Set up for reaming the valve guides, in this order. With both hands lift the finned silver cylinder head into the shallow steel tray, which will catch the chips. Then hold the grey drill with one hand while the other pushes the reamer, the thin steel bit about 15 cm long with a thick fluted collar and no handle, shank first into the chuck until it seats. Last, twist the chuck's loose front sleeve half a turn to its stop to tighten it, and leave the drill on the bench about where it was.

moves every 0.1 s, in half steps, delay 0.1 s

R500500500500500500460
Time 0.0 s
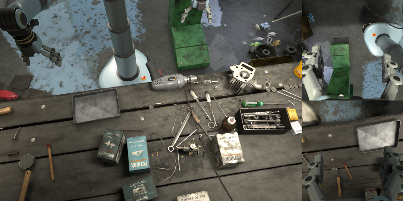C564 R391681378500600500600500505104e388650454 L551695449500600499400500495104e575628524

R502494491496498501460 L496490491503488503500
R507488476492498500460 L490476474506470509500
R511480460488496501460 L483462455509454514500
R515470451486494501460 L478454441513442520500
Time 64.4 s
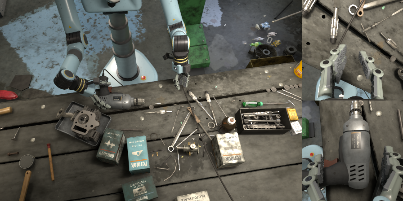C564 R447737370568574504501504400104e401722443 L533737381508593464429480432031e530731466

L445512412517440519500
L437512424521440518500
L436510437522442515500
L443506458522450513500
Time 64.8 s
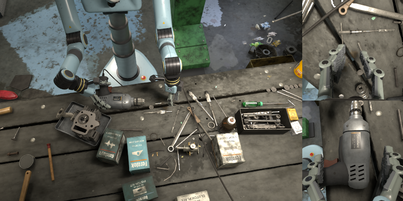C564 R446737370568574503501504400104e401722443 L522740362506598481469483406031e514719445

L451502474519458512500
L462500488514468509500
L472498496512478507500
L485498499
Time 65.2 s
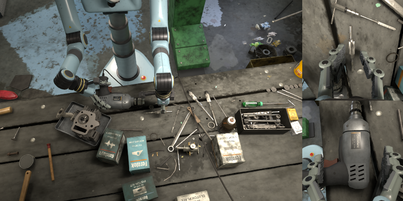C564 R446737370568573504501504400104e401722443 L511741356501600497501497400031e508707434

hold
hold
R512514499500502500500 L500514502
R524532496 L500530502500500498500
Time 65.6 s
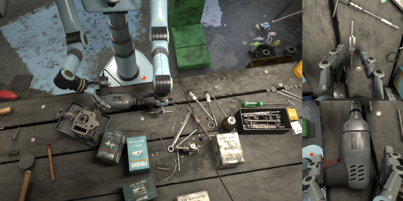C564 R447738370568573503500504400104e401722444 L509741355499600500506500400031e507705433

R532540497498502499500 L500538502
R532536497498502499500 L498536500
R529532499 L498532500
R527528502 L500526500
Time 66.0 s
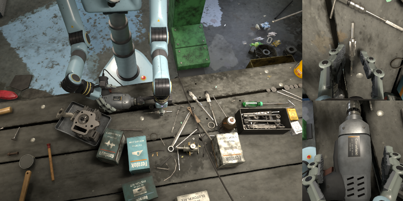C564 R453746369568573502499504400104e405722445 L509749355500600500506500400031e507707434

R521522503 L500520502
R515516503 L500514502
L500508500
R502500500
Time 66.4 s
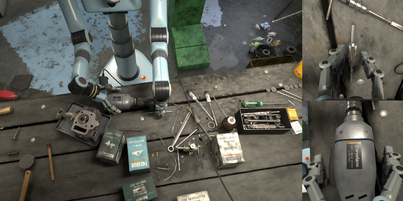C564 R457750369568573502499504400104e407722446 L509753355500600500506500400031e507708435

hold
R500498500500500500460 L500498502500500500469
R500500502500500500460
R500500500500500500460
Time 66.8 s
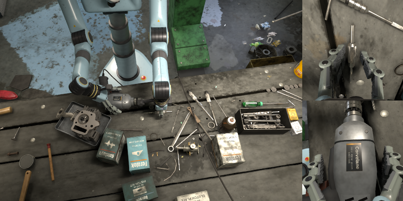C564 R458751369568573502499504400101e407722446 L509753355500600500506500400028e507708435

R500498500500500500460
R499498502500500500460
R500498500498502500490
R500498500500500500490
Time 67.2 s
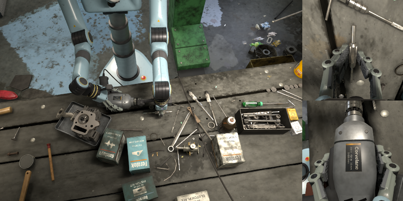C564 R458751369568573502499504400081e407722446 L510753355500600500506500400016e507708435

R500498500500500500490
hold
hold
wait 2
L500468498500508498500
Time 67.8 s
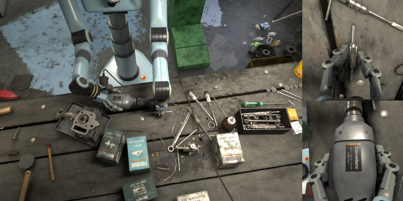C564 R458751369568573502499504400081e407722446 L509753355500600500506500400016e507708435

L499438494498520499500
L499420488493544497500
L500422484493568496500
L499440480494580493500
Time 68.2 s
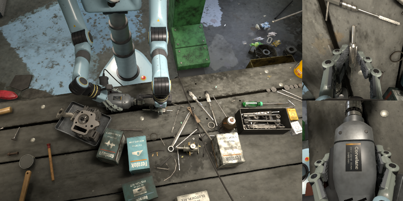C564 R458751369568573502499504400081e407722446 L509742354501600497488497401016e506706433

L499464480494582493500
L501484485496582493500
L501496494496584493500
L500502502498584492500
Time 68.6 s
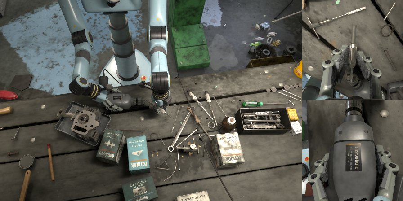C564 R458751369568573502499504400081e407722446 L509734350503600491428496431016e506702431

L500504510500584492500
L500506516502584489500
L499508521502584489500
L499510521502584489500
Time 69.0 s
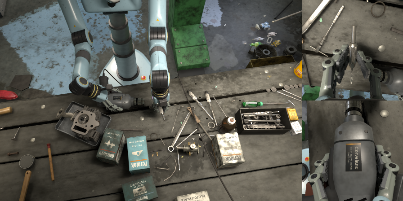C564 R458751369568573502499504400081e407722446 L509735352504599489402502480016e505705433

L500512518499584488500
L501514520499584488500
L501516522501584487500
L504520524501584487500
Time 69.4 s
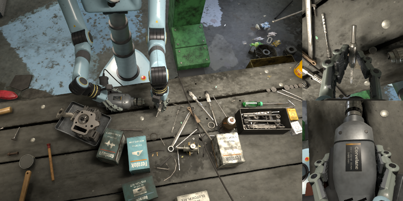C564 R458751369568573502499504400081e407722446 L509738357505599486414512549016e504713439

L504522526500584490500
L504522528500580492500
L505522530501576494500
L504522528501566494500
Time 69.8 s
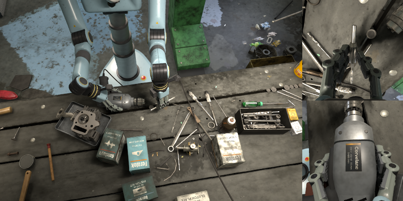C564 R458751369568573502499504400081e407722446 L510743362503598483459517589016e506720446

L504518524501556494500
L503512520501544496500
L502508516501532498500
L502506508502516500500
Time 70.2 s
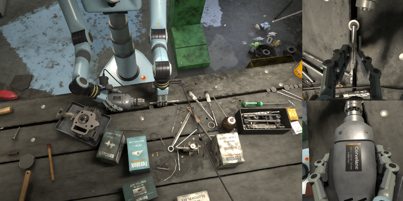C564 R458751369568573502499504400081e407722446 L511746367501598482494518598016e507723449

L500502502
L500498500500500500500
hold
hold
